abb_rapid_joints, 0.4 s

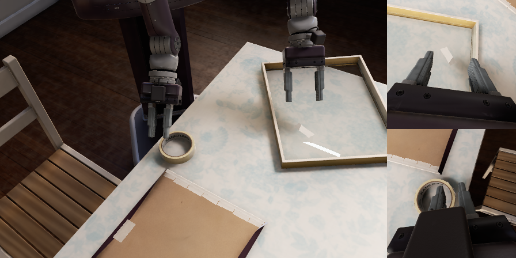R joints -35 45 32 93 64 -43 -13, 504 -45 61, 69 -27 -68, -34 -94 3, 26. L joints 31 30 46 90 -55 -37 -165, 505 330 88, 70 -16 -70, -22 -98 0, 65. Torso joints 689. Camera 1122 -15 755, -66 6 -75, 19 98 -9
T_ROB_R: MoveAbsJ [-35.0,45.2,32.2,93.5,63.9,-43.1,-13.1], vmax, fine, tool0;
T_ROB_R: g_MoveTo 26.2;
T_ROB_L: MoveAbsJ [31.3,30.5,46.4,90.3,-55.0,-37.2,-165.3], vmax, fine, tool0;
T_ROB_L: g_MoveTo 64.6;
Set_torso [689.1];

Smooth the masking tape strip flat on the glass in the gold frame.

T_ROB_R: MoveAbsJ [-37.0,40.4,31.8,98.0,66.9,-43.1,-14.4], vmax, fine, tool0;
T_ROB_L: MoveAbsJ [31.3,30.5,46.4,90.2,-55.0,-37.2,-165.3], vmax, fine, tool0;
